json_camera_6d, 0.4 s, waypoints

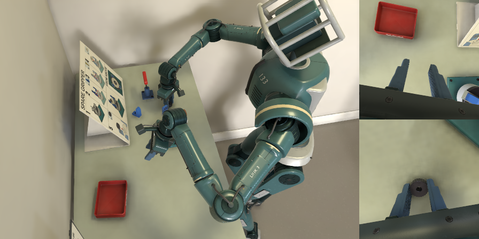R -50 -76 1529, 1 63 78, -54 66 -52, 29. L -108 114 1141, -44 56 70, 2 -77 63, 36. Base. Camera 2006, -1 -64 -77
{"right": {"position": [-0.050, -0.076, 1.529], "rotation": [0.839, 0.420, -0.345, -0.543, 0.657, -0.522], "gripper": 0.029}, "left": {"position": [-0.108, 0.114, 1.141], "rotation": [-0.896, -0.297, -0.331, 0.022, -0.773, 0.633], "gripper": 0.036}, "base": [0.000, 0.000, 0.000]}

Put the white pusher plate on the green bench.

{"right": {"position": [-0.050, -0.076, 1.529], "rotation": [0.840, 0.420, -0.345, -0.543, 0.657, -0.523], "gripper": 0.044}, "left": {"position": [-0.108, 0.114, 1.141], "rotation": [-0.896, -0.297, -0.331, 0.022, -0.773, 0.633], "gripper": 0.036}, "base": [0.000, 0.000, 0.000]}
